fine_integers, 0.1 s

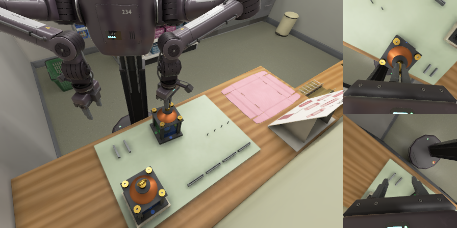R 390 -124 237, 0 0 -100, -94 33 0, 65. L 365 183 220, 0 0 -100, 78 -63 0, 5. Base. Camera 888 112 818, -62 11 -78, 10 99 6
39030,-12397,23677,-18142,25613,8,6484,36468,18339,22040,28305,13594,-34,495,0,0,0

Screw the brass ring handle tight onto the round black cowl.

39023,-12380,23680,-18141,25607,3,6484,36449,18371,22077,29798,9914,-53,4495,2,0,-3
